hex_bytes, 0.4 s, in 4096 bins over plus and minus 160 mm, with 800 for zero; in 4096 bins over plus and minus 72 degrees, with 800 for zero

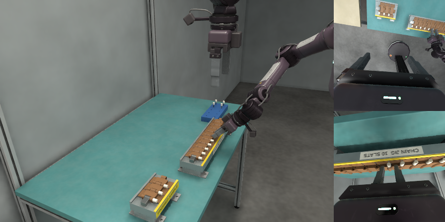R 208 596 1062, -62 71 33, -47 0 -88, 27. L 138 204 680, 0 100 0, 40 0 92, 110. Base. Camera 684, -1 41 91, 100 3 0

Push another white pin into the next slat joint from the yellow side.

71866B74880583B6B4C097F37FE7FC800800800000800800800
